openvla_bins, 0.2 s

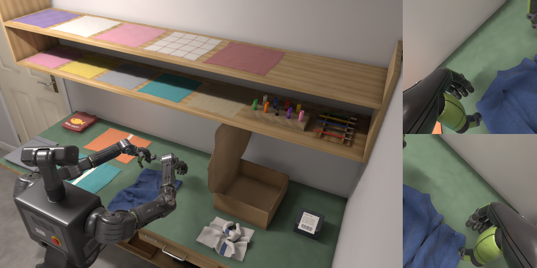R -140 235 1944, 0 82 57, 38 -53 76, 41, tips 15 19 124, 21 74 126, 4 75 125, -13 75 122, -28 77 110. L -330 176 2022, 3 80 59, -59 50 -64, 41, tips 15 -19 124, 21 -75 125, 4 -75 125, -12 -76 122, -28 -77 109. Base. Camera 1384, 0 -82 -58

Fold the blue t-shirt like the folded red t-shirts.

132 131 138 126 129 129 109 128 128 128 128 128 128 128 128 128 128 128 128 128 128 128 135 132 137 127 128 129 109 128 128 128 128 128 128 128 128 128 128 128 128 128 128 128 128 128 128
